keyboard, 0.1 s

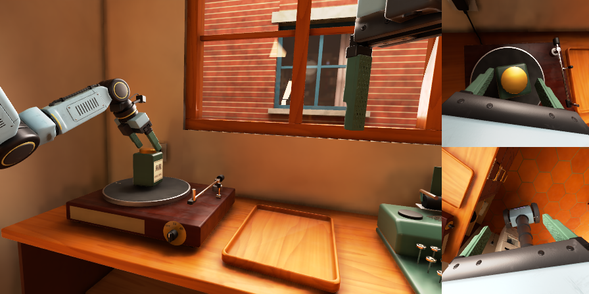R 169 2 208, 0 100 0, 45 0 -89, 110. L -243 122 832, 34 82 46, 81 -1 -58, 88. Camera 354, 1 14 99, 100 -4 0

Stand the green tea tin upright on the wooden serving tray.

L> d1 f1 w1
